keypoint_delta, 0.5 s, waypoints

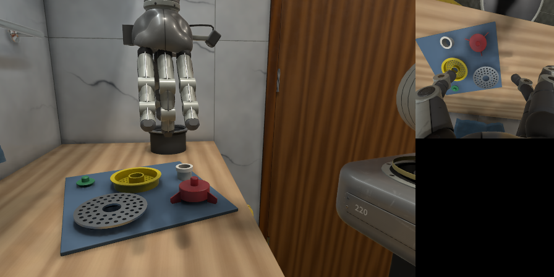R -78 71 479, -1 100 0, 22 0 -97, 123, tips 0 -76 176, 30 121 160, 0 70 178, -30 121 160. Base. Camera 262, 0 23 97, 100 0 0

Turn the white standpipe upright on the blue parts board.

R510517563528500472467500532t500513499i500504496m500478500r500504496 B500500500
